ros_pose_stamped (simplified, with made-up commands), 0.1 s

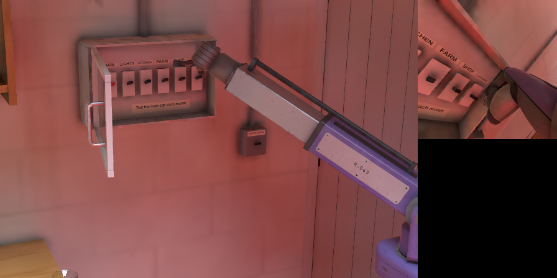R 399 -688 1445, -27 -59 -76, -32 -69 65, 0, tips 22 45 80, 18 50 119, 6 37 86, -8 32 78, -19 32 71. Camera 1282 1285 1864, -40 -87 -29, -91 42 1
pose: {position: {x: 0.3994, y: -0.6884, z: 1.4450}, orientation: {x: 0.916, y: -0.202, z: -0.074, w: 0.339}}
gripper: {position: 0.0000}
thumb: {thumb_x: 0.0215, thumb_y: 0.0453, thumb_z: 0.0797}
index: {index_x: 0.0178, index_y: 0.0495, index_z: 0.1191}
middle: {middle_x: 0.0064, middle_y: 0.0367, middle_z: 0.0864}
ring: {ring_x: -0.0084, ring_y: 0.0317, ring_z: 0.0777}
little: {little_x: -0.0194, little_y: 0.0323, little_z: 0.0711}

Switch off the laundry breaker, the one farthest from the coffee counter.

pose: {position: {x: 0.3924, y: -0.7119, z: 1.4367}, orientation: {x: 0.915, y: -0.202, z: -0.073, w: 0.341}}
thumb: {thumb_x: 0.0213, thumb_y: 0.0452, thumb_z: 0.0802}
index: {index_x: 0.0173, index_y: 0.0499, index_z: 0.1189}
middle: {middle_x: 0.0066, middle_y: 0.0367, middle_z: 0.0865}
ring: {ring_x: -0.0083, ring_y: 0.0317, ring_z: 0.0776}
little: {little_x: -0.0192, little_y: 0.0322, little_z: 0.0711}
